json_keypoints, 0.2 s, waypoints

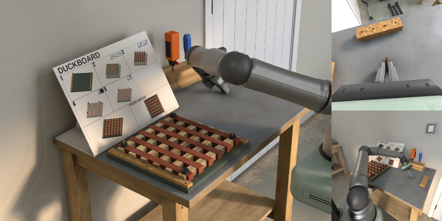R 567 -101 16, -13 -61 -78, -98 21 0, 8. Base. Camera -463 1446 897, 58 -67 -46, -77 -64 -4
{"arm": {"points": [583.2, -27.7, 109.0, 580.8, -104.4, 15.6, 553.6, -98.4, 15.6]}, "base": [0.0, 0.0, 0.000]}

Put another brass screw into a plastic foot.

{"arm": {"points": [575.2, -9.8, 142.5, 568.8, -85.6, 49.1, 549.3, -81.3, 49.1]}, "base": [0.0, -0.6, 0.000]}
